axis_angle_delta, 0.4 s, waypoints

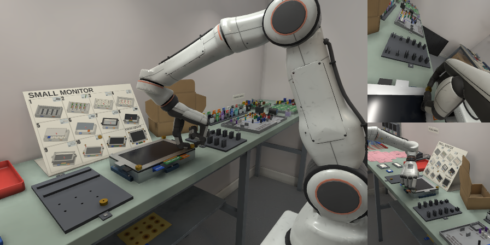R 514 -49 40, -1 -5 -100, -48 -88 5, 4, tips 25 49 154, 26 84 157, 9 64 89, -14 61 79, -31 59 72. Base. Camera 11 531 339, 66 -70 -25, -73 -68 -2

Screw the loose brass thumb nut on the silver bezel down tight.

position: 0.1 0.3 -0.1; rotation: 0.01 0.01 -1.00 42.0; gripper: 0.2; thumb: 0.0 0.0 0.0; index: 0.0 -0.1 0.0; middle: 0.0 0.0 0.0; ring: 0.0 0.0 0.0; little: 0.1 0.0 0.0
base: 0.0 0.0 0.0
